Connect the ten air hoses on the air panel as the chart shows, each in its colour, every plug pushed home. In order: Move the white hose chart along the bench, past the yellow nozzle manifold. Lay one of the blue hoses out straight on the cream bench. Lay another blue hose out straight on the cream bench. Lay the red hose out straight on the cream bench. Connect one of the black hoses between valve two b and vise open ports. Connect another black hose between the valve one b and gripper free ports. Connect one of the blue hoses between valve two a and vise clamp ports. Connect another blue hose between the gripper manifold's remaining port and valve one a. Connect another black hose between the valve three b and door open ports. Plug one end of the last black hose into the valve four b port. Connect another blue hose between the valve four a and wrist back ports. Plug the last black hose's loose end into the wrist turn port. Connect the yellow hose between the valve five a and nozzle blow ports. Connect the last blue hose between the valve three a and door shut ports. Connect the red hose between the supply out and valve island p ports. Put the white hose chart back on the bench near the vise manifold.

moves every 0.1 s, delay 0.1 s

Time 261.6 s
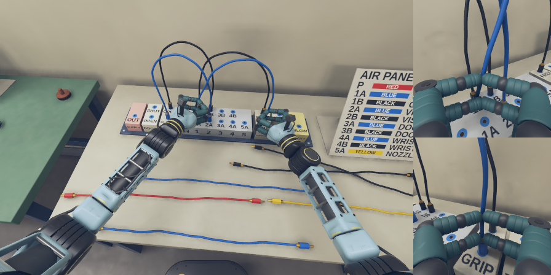C554 R550637375466506594594501534000t519493609i519508609m481509609r481491609e577617249 L492629380551512585585509448000t519506609i519493608m481496606r481505607e426614267 E500554

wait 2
R500500499t500502499i500497498m500497498r500503498
Rt500498499i500501498m500501499r500499499
R500500498t500493500i500505499m500505500r500495500
R501499495t500492500i500507500m500506500r500494500
R506498482m500506501
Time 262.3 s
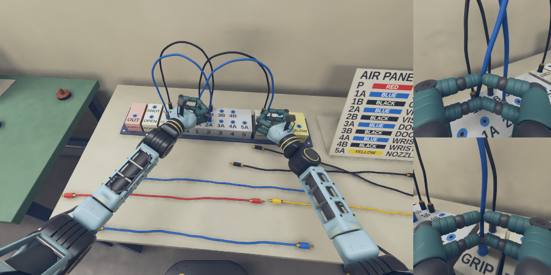C554 R550637375466506594594501534003t519490608i519510608m481510609r481489609e577617249 L492629380551512585585509448000t519506609i519493608m481496606r481505607e426614267 E500554

R512496466m500503500e515498468
R517495454e517497456
R518495451e515495454
R513496464e508497466
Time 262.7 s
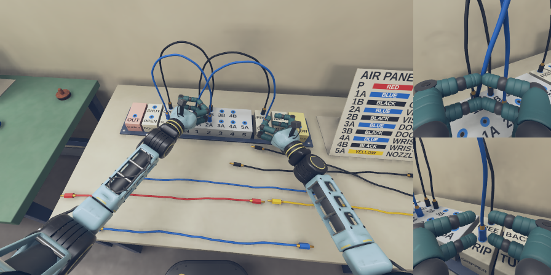C554 R553636366466506594594501534015t519485609i519516609m481515609r481485609e580617240 L492629380551512585585509448000t519506609i519493608m481496606r481505607e426614266 E500554

R507498480e502498481
Re499500494
R500499498
hold
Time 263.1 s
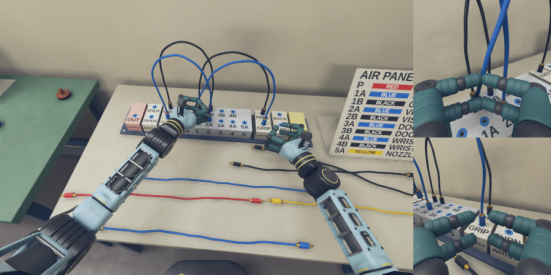C554 R556636358466506594594501534015t519484609i519516609m481515609r481485609e583616232 L492629380551512585585509448000t519506609i519493608m481496606r481505607e426614267 E500554

hold
hold
L490498483
L481497468499500500500
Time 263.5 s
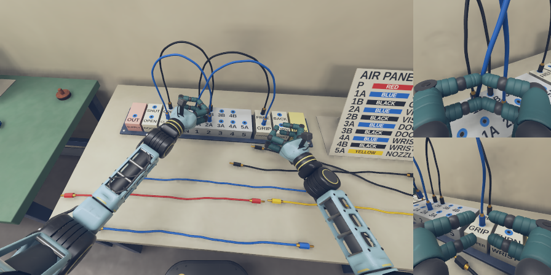C554 R556635358466506594594501534015t519484609i519516609m481515609r481485609e582616231 L492629380551512585585509448000t519506609i519493608m481496606r481505607e426614267 E500554

L476496459497500503500
L478495461495501507500e467499473
L483497471492501512500e466492489
L487499480490502516500e467486504
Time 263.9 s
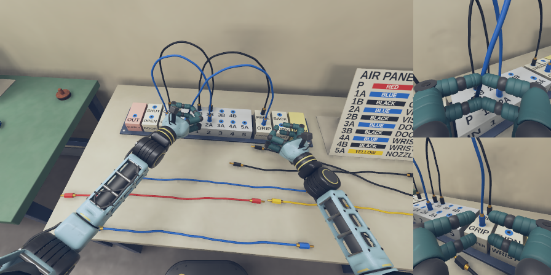C554 R556635358466506594594501534015t519484609i519516609m481515609r481485609e582616231 L486628370550516585585510448000t519506609i519493608m481496606r481505607e418616258 E500554

L489501487488503519500e469482514
L488502489487504520500
L487503489486505521500
L486504488486506521500
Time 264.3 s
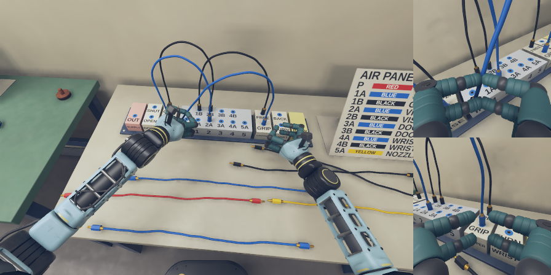C554 R556636358466506594594501534015t519484609i519516609m481515609r481485609e582616231 L482629364547535581581520444000t519506609i519493608m481496606r481505607e408611259 E500554

L484506489486508521500
L483508489487509520500
L481510489486510519500
L479512489486510519500
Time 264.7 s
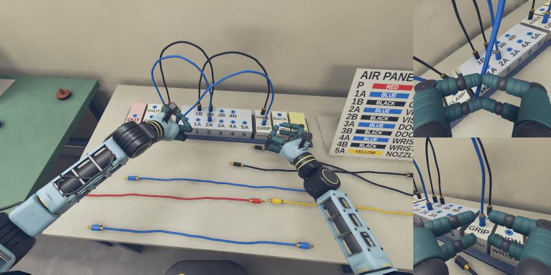C554 R556636358466506594594501534015t519484609i519516609m481515609r481485609e582616231 L477631361542556571571529435000t519506609i519493608m481496606r481505607e401604266 E500554

L478513489486511518500
L476513489486512517500
L475513490485513516500
L474514489484513516500
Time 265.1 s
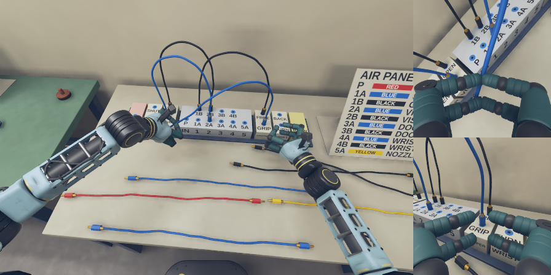C554 R556636358466506594594501534015t519484609i519516609m481515609r481485609e582616231 L470636357537574557556531423000t519506609i519493608m481496606r481505607e397597271 E500554

L472515489484513515500
L471516488484513515500
L471516489484513514500
L471516489484513515500
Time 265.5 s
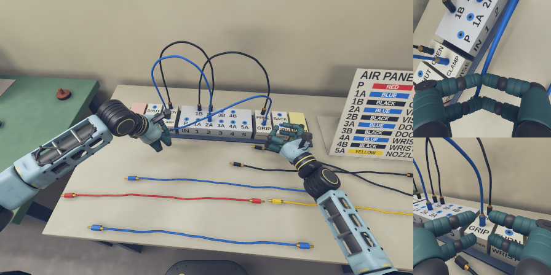C554 R556636358466506594594501534015t519484609i519516609m481515609r481485609e583616231 L461641353530587539539526412000t519506609i519493608m481496606r481505607e395593274 E500554

L473516490484513515500
L476516491484512515500
L481516492484512515500
L485517494485511516500
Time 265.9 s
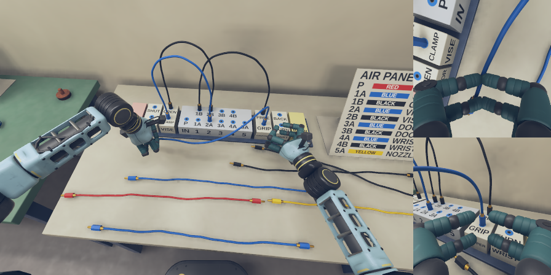C554 R556636358466506594594501534015t519484609i519516609m481515609r481485609e583616231 L452647350519596519522515404000t519506609i519493608m481496606r481505607e396590278 E500554

L491521496487509515500
L495526498490507512500
L498532499494504508500
L499534499e515506507
